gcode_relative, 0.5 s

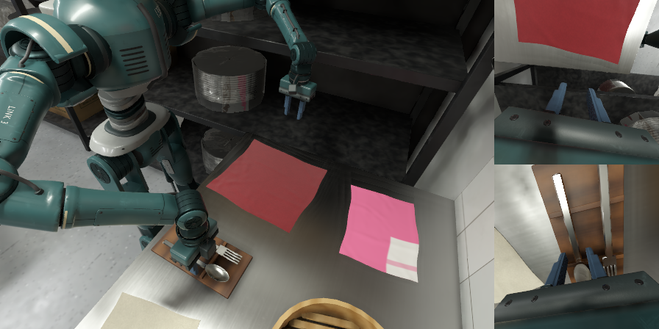R 426 -306 889, 1 -1 -100, 9 100 0, 36. L 472 261 1003, 0 1 -100, -98 18 0, 39. Base. Camera 646 -554 1522, -28 67 -69, 91 41 3

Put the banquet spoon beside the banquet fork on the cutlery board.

T1 G91 G1 X0.1 Y0.1 Z-0.4 A0.0 B0.0 C0.0 S0.0
